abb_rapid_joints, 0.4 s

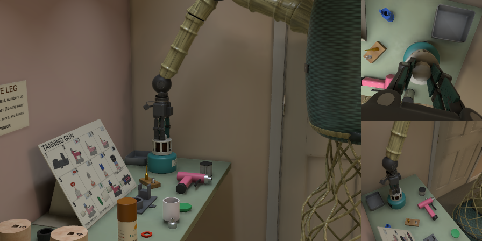R joints 118 30 -1 90 -30 -27 17, 736 -506 166, 1 0 -100, -30 -95 0, 39. Torso joints 845. Camera 470 1517 658, 9 -97 -21, -100 -9 0
MoveAbsJ [117.7,30.1,-0.5,90.1,-29.7,-26.8,17.1], vmax, fine, tool0;
g_MoveTo 38.7;
Set_torso [844.8];

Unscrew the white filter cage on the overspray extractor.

MoveAbsJ [116.8,37.3,7.8,89.7,-47.1,-32.2,-22.3], vmax, fine, tool0;
g_MoveTo 29.9;
